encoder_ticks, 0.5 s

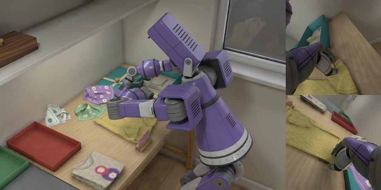R joints 92 34 -82 61 112 -53 -64, 591 -128 29, 0 5 -100, 26 96 5, 32, tips 15 23 124, 21 70 125, 4 71 125, -12 71 122. L joints 99 11 -105 100 56 -44 25, 379 -152 29, -1 5 -100, -24 97 5, 30, tips 14 -24 124, 21 -69 125, 4 -69 125, -13 -70 121. Torso joints 424. Base. Camera -459 1295 1281, 44 -70 -55, -85 -53 0
3099,2437,1115,2742,3324,1449,1316,32,15,23,124,21,70,125,4,71,125,-12,71,122,3179,2168,858,3181,2684,1545,2330,30,14,-24,124,21,-69,125,4,-69,125,-13,-70,121,424,0,0,2048

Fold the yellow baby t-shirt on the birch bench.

3080,2418,1122,2708,3325,1455,1289,33,15,23,124,21,71,125,4,71,125,-12,71,121,3167,2159,838,3156,2670,1570,2332,30,14,-24,124,21,-69,125,4,-69,125,-13,-70,121,424,0,0,2048
